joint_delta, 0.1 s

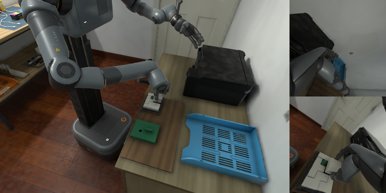R joints 44 38 -67 95 81 -49 -41, 490 9 80, 0 2 -100, -5 100 2, 24, tips 18 16 123, 26 70 125, 6 44 75, -13 41 66. L joints -12 56 -11 133 31 -27 127, 544 199 355, 45 -89 -10, -80 -45 41, 96, tips 17 13 122, 29 -106 123, 6 -107 125, -18 -107 121. Torso joints 734. Base. Camera 711 -608 718, -32 63 -71, 87 48 4

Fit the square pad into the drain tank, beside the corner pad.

R498494498491499503495485t502511499i499491498m500500500r500500499 B500500500
